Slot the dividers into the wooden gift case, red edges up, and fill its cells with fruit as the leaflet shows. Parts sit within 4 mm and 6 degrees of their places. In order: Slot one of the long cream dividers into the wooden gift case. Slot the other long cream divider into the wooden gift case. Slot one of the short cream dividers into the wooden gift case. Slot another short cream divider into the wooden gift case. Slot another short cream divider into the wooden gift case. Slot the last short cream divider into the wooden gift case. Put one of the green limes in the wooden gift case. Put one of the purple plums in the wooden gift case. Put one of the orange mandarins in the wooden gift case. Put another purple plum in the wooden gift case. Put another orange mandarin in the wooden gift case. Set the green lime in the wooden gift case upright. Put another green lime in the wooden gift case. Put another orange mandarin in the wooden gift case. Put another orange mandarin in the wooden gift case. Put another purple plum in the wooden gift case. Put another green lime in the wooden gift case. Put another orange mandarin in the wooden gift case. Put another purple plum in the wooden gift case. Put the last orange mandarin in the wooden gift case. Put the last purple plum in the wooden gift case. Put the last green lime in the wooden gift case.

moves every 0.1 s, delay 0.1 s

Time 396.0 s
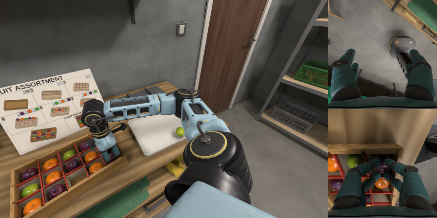C538 R446619335499600499565500424004t519490629i519511630m481511629r481489630e521567353 L397561176500600500546500589112t519566631i519434631m481434631r481566631e451520123 E438538

Rt500497502i500503501m500503502r500497501
Ri500504502r500497502
R501500500500500500500i500505502m500504502r500496502
Ri500502501m500503502
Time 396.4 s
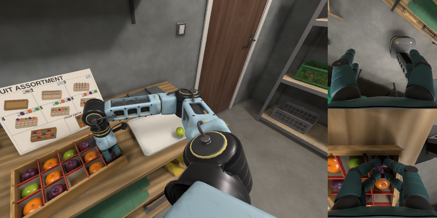C538 R447619335499600500565500424008t519488631i519512631m481512630r481488631e522567353 L397561176500600500546500589112t519566631i519434631m481434631r481566631e451520123 E438538

Rm500502502r500499500
hold
Rr500501500
R501499500t500491500i500508500m500508500r500493500
R501496500t500489500i500510500m500512499r500491500
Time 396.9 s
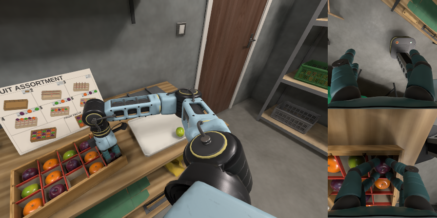C538 R447619335499600500565500424010t519487631i519514631m481515632r481486631e522567353 L397561176500600500546500589112t519566631i519434631m481434631r481566631e451520123 E438538

R501492500m500509499r500491500
R501489500m500503499
R501489500
R501492500
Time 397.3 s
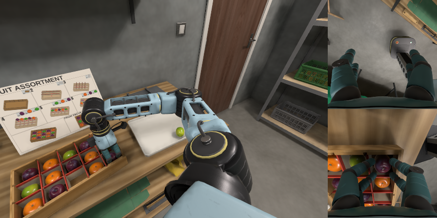C538 R447617335499600500565500424030t519477631i519523631m481524631r481477631e522566353 L397561176500600500546500589112t519566631i519434631m481434631r481566631e451520123 E438538

R501495500
hold
hold
hold
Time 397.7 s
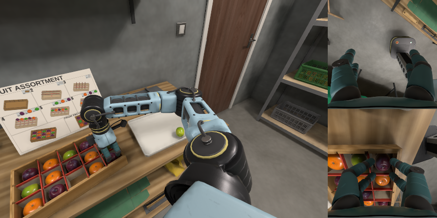C538 R447615335499600500565500424030t519477631i519523631m481524631r481477631e522566353 L397561176500600500546500589112t519566631i519434631m481434631r481566631e451520123 E438538

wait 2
R501487500t500493500i500507500m500506500r500493500
R503475503
R511468512500496500500
R521471524500492500500m500503500
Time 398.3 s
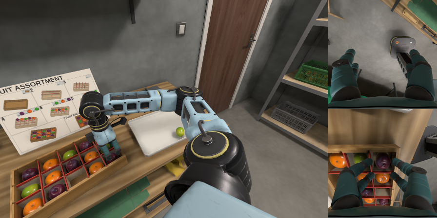C538 R448610336499600500566500425043t519470631i519529631m481529631r481471631e522564353 L398561176500600500546500589112t519566631i519434631m481434631r481566631e451520123 E438538

R531479538500488500500
R540488548500485500500
R545494554500483500500
R549497555500482500500
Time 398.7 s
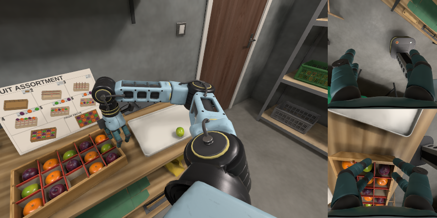C538 R458605349499600499576500435044t519470631i519530631m481530631r481470631e534558353 L397561176500600500546500589112t519566631i519434631m481434631r481566631e451520123 E438538

R554498552500481499500
R558498547501481499500
R563498539501481499500
R568498532501481500500
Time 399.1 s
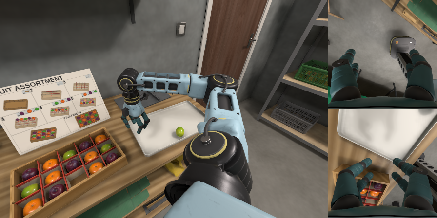C538 R475604365499600499588500452044t519470631i519530631m481530631r481470631e550551349 L397561176500600500546500589112t519566631i519434631m481434631r481566631e451520123 E438538

R571498524500481500500
R573498517500481500500e549469465
R574498511500481499500e547473461
R574499508501482499500e542476459
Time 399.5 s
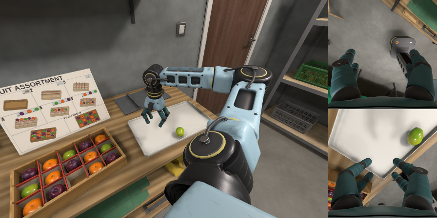C538 R496604372499600499596500471044t519470631i519530631m481530631r481470631e565541339 L397561176500600500546500589112t519566631i519434631m481434631r481566631e450520123 E438538

R570506507500484499500e536481461
R563513507500487499500e527485467
R549519507500491499500e517492478
R534520507
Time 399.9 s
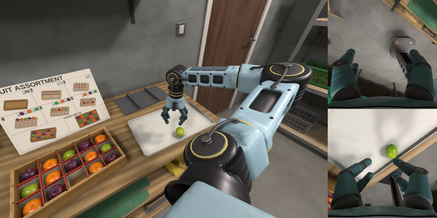C538 R516607374500600499599500486044t519470631i519530631m481530631r481470631e575536329 L397561176500600500546500589112t519566631i519434631m481434631r481566631e450520123 E438538

R519515506
R509509503
hold
hold
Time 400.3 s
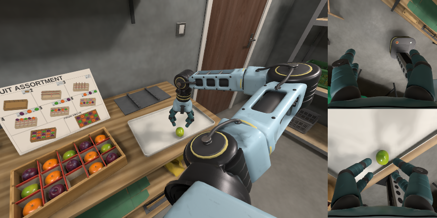C538 R521611376500600499599500487044t519470631i519530631m481530631r481470631e576536327 L397561176500600500546500589112t519566631i519434631m481434631r481566631e450520123 E438538

hold
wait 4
R501511500500496501500
R501523500500493501500
R501532500500491501500
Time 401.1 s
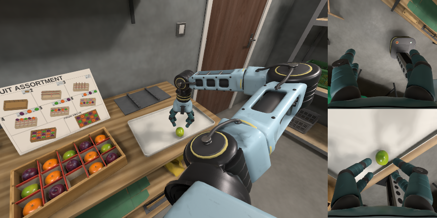C538 R521613376500600500599500489044t519470631i519530631m481530631r481470631e576536328 L397561176500600500546500589112t519566631i519434631m481434631r481566631e450520123 E438538

R500535500500492500500
R500532500501495500500
R501526500
R501516499
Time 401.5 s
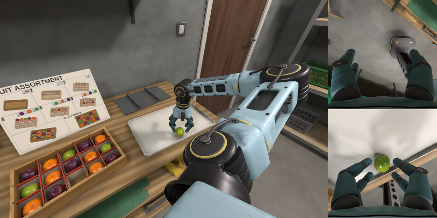C538 R521623376500600499600500497044t519470631i519530631m481530631r481470631e573537331 L397561176500600500546500589112t519566631i519434631m481434631r481566631e450520123 E438538

R501508499
hold
Rt500505500i500495500m500495500r500506500
hold
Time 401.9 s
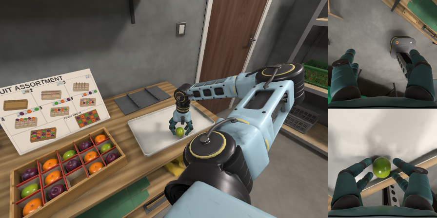C538 R521626376500600500600500497044t519470631i519530631m481530631r481470631e573538331 L397561176500600500546500589112t519566631i519434631m481434631r481566631e450520123 E438538

Rt500505500i500495500m500495500
Rt500505500i500495500m500494500r500506500
Rt500505500i500495500m500494500r500506500
Rt500505500i500495500m500494500r500506500
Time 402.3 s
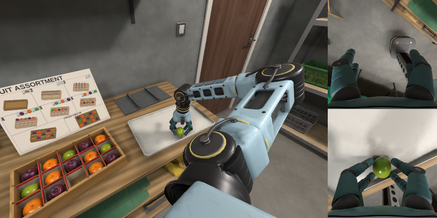C538 R521626376500600500600500497032t519476631i519524631m481524631r481477632e573538331 L397561176500600500546500589112t519566631i519434631m481434631r481566631e450520123 E438538

Rt500501499i500498499m500497499r500503499
Rt500504499i500493498m500492498r500508498
Rt500507497i500488496m500487495r500513495
Rt500509497i500486496m500486495r500515495
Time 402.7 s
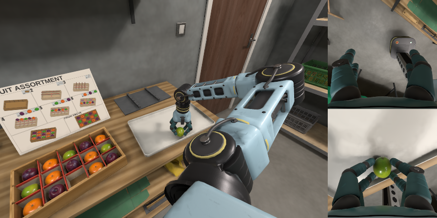C538 R521626376500600500600500497029t519478631i519523631m481522631r481478632e573538331 L397561176500600500546500589112t519566631i519434631m481434631r481566631e450520123 E438538

Rr500514495
hold
Ri500487496
Rr500512496
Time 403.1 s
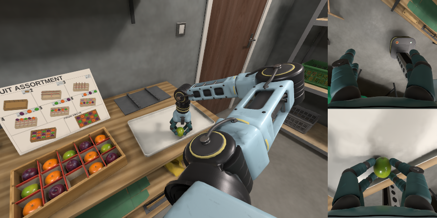C538 R521626376500600500600500497027t519479630i519522631m481521631r481480631e573538331 L397561176500600500546500589112t519566631i519434631m481434631r481566631e450520123 E438538

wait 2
R500488500
R500474500e507499492
R500458499
R497449497
R485450490500503500500
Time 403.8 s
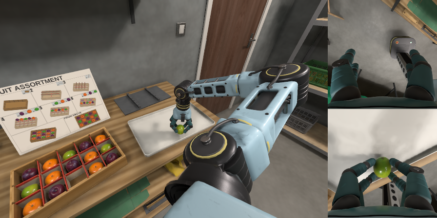C538 R521618376500600500600500497027t519479630i519522631m481521631r481480631e575537328 L397561176500600500546500589112t519566631i519434631m481434631r481566631e450520123 E438538

R471457481499507500500
R456471472499511500500
R445485465499514500500
R439494461499515500500
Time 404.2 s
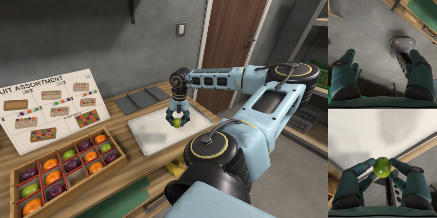C538 R512606371500600500599500490027t519479630i519522631m481521631r481480631e574536330 L397561176500600500546500589112t519566631i519434631m481434631r481566631e450520123 E438538

R436498459500516500500e473518532
R436499459500516500500
R435500459500516501500
R435500459500516501500
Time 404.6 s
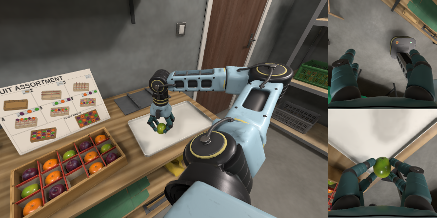C538 R492605358501600500596500473027t519479630i519522631m481521631r481480631e564542340 L397561176500600500546500589112t519566631i519434631m481434631r481566631e450520123 E438538

R435500458499516501500
R436500458500517501500
R436500458500517501500
R436500458500517501500
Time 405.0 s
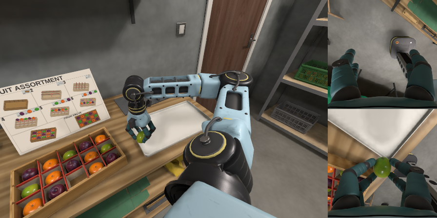C538 R470605344500600500589500455027t519479630i519522631m481521631r481480631e546553351 L397561176500600500546500589112t519566631i519434631m481434631r481566631e450520123 E438538

R436499458500516501500
R436499458500516501500e421529504
R435499458500516501500e421524497
R435500459500516501500e421518490
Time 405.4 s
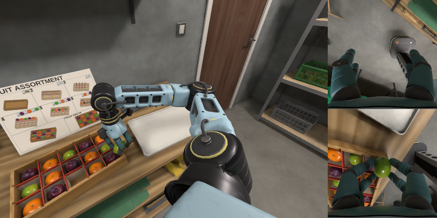C538 R450605331500600500580500440027t519479630i519522631m481521631r481480631e522564353 L397561176500600500546500589112t519566631i519434631m481434631r481566631e451520123 E438538

R436500459500516501500e424514484
R439502461500515501500
R444505463500513501500
R455508470500509501500
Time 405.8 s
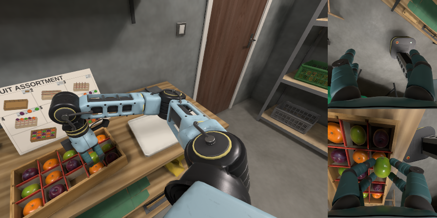C538 R433606321501600500570499429027t519479630i519522631m481521631r481480631e499568347 L398561176500600500546500589112t519566631i519434631m481434631r481566631e451520123 E438538

R467511478
R480509487
hold
hold
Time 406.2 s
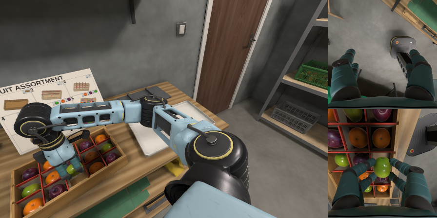C538 R422609314501600500566499425027t519479630i519522631m481521631r481480631e491569343 L398561176500600500546500589112t519566631i519434631m481434631r481566631e451520123 E438538

R500501500
hold
hold
hold
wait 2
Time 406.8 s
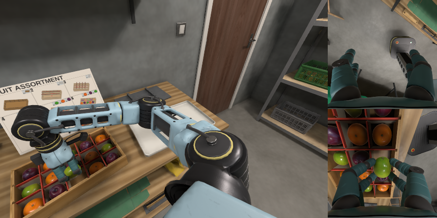C538 R422609313500600500566500425027t519479630i519522631m481521631r481480631e491569343 L398561176500600500546500589112t519566631i519434631m481434631r481566631e451520123 E438538

hold
hold
R502499501
hold
hold
Ri500486495
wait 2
R501510500501501500500t499504500i501491497m501493498r501508498
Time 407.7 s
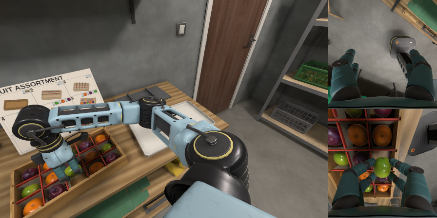C538 R422609314500600500566500425026t519479630i519522631m481521631r481480631e491569343 L398561176500600500546500589112t519566631i519434631m481434631r481566631e451520123 E438538

R501520500
R501525500
R502523500t500504499i500493498m500494499r500506498
R502516500t500502499i500498499m500498499r500502499
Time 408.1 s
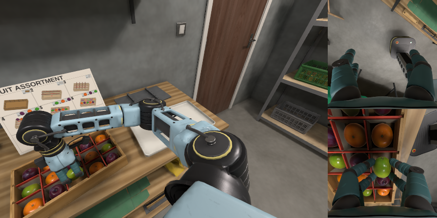C538 R422615313500600500565500424027t519478631i519522631m481521631r481479631e491571343 L398561176500600500546500589112t519566631i519434631m481434631r481566631e451520123 E438538

Rt500499500i500501500m500501500r500499500
Rt500497500i500503500m500503500r500497500
Rt500497500
Rm500503500r500497500
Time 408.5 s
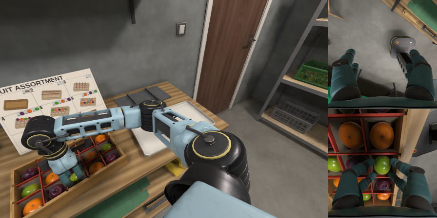C538 R422618314500600501565500424032t519476631i519524631m481523631r481477631e492572343 L398561176500600500546500589112t519566631i519434631m481434631r481566631e451520123 E438538

hold
Ri500501500r500498500
Rm500501500
hold
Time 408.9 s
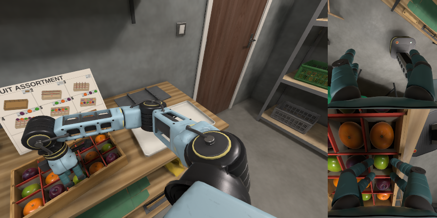C538 R422618314500600501565500424034t519475631i519525631m481525631r481475631e492572343 L398561176500600500546500589112t519566631i519434631m481434631r481566631e451520123 E438538

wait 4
R501496500t500512500i500489500m500489500r500512500
R501493500500496500500
R501493500500478500500t500512500i500489500m500488500r500512500
R501495500500457500500i500496500m500495500r500506500
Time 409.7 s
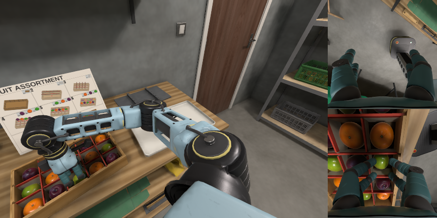C538 R422617314500600500567500426016t519485631i519517631m481517631r481483631e492572343 L398561176500600500546500589112t519566631i519434631m481434631r481566631e451520123 E438538

R501497501500440500500i500496500m500495500r500504500
R501498500500432500500t500503499i500497499m500497499r500504499
R501499500500428500500t500506498i500492497m500492497r500509497
R501499500500427500500t499500500i500498500m500499500r500501500
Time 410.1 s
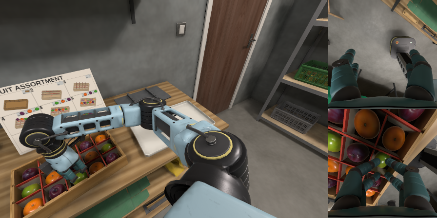C538 R422616314500600500597500477007t519490631i519512630m481512631r481489631e492569343 L398561176500600500546500589112t519566631i519434631m481434631r481566631e451520123 E438538

R501500500500427500500t500498501
R501500500500430500500i500502502
R502504502500448500500
R503507504
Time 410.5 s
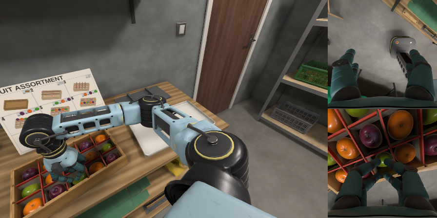C538 R422616313500600501586500550006t519489631i519511631m481510631r481490631e492568344 L398561176500600500546500589112t519566631i519434631m481434631r481566631e451520123 E438538

R504511505499487500500
R504512505
R504511504
R503508502500499500500
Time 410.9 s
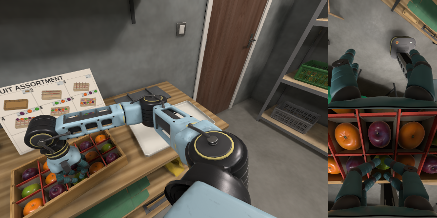C538 R422619315500600500576500565006t519489631i519511631m481511631r481489631e493569344 L398561176500600500546500589112t519566631i519434631m481434631r481566631e451520123 E438538

R502505500
R500503498
R500502496
R500501496
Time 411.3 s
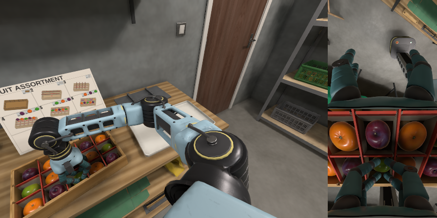C538 R422621315500600500575500566007t519489631i519512631m481511631r481489631e493569344 L398561176500600500546500589112t519566631i519434631m481434631r481566631e451520123 E438538

R500501495
R499501496i500499500
hold
R500501498
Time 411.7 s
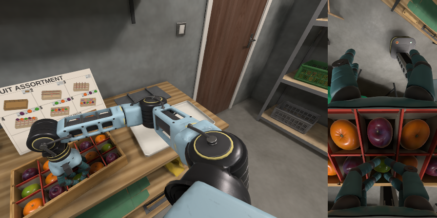C538 R422621314500600500575500566007t519489631i519512631m481511631r481489631e492569344 L398561176500600500546500589112t519566631i519434631m481434631r481566631e451520123 E438538

Rm500500501
hold
hold
R501497500t500494500i500504499m500506500r500494500
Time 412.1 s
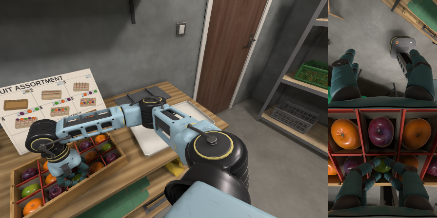C538 R422621313500600500575500566007t519489631i519512631m481511631r481489631e492569344 L398561176500600500546500589112t519566631i519434631m481434631r481566631e451520123 E438538

R500494500t500488500i500512499m500514500r500487500
R500490500i500514499m500515499
R500488500i500509500m500508500r500492500
R501490500i500503501m500502500
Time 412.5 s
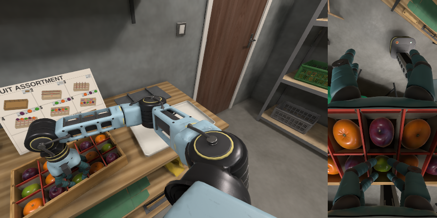C538 R422619313500600500575500566028t519478631i519522631m481523631r481479631e492569344 L398561176500600500546500589112t519566631i519434631m481434631r481566631e451520123 E438538

Rm500499500
Ri500499500
hold
hold
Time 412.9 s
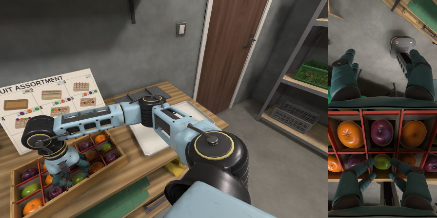C538 R422617313500600500575500566030t519477631i519523631m481524631r481477631e492568344 L398561176500600500546500589112t519566631i519434631m481434631r481566631e451520123 E438538

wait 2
R501487500t500489500i500512500m500511500r500488500
R501475501t500485500i500515500m500514500r500485500
R500463505m500513500
R500457512
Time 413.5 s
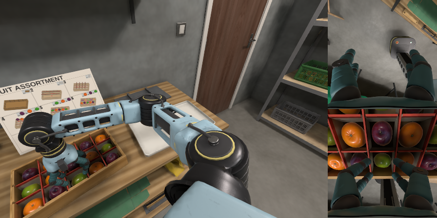C538 R422612314500600500575500566054t519464631i519535631m481535631r481465631e492566344 L398561176500600500546500589112t519566631i519434631m481434631r481566631e451520123 E438538

R498454525
R496453537
R495455546e503472505
R495458549e502470504
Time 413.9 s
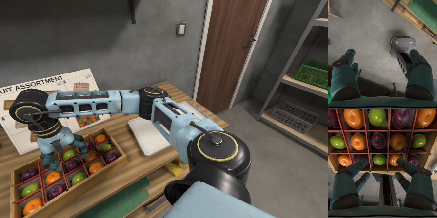C538 R420596325500600500575500566059t519462631i519537631m481538631r481462631e492559345 L398561176500600500546500589112t519566631i519434631m481434631r481566631e451520123 E438538

R496464543
R497472534
R499482521
hold
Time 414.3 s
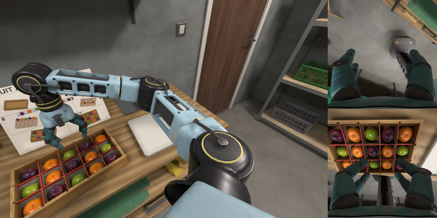C538 R419588335500600499575500566059t519462631i519537631m481538631r481462631e492553346 L398561176500600500546500589112t519566631i519434631m481434631r481566631e451520123 E438538

hold
hold
hold
hold
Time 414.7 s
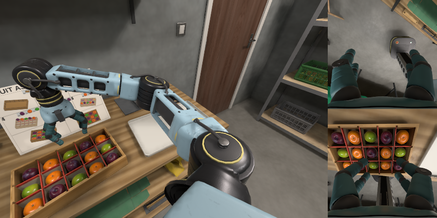C538 R419587336500600500575500566059t519462631i519537631m481538631r481462631e492552346 L398561176500600500546500589112t519566631i519434631m481434631r481566631e451520123 E438538

hold
hold
hold
hold
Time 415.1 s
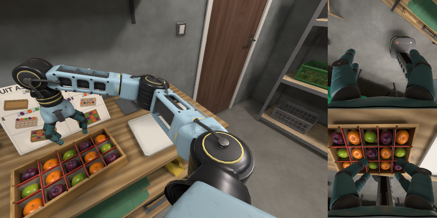C538 R419587336500600500575500566059t519462631i519537631m481538631r481462631e492552346 L398561176500600500546500589112t519566631i519434631m481434631r481566631e451520123 E438538

hold
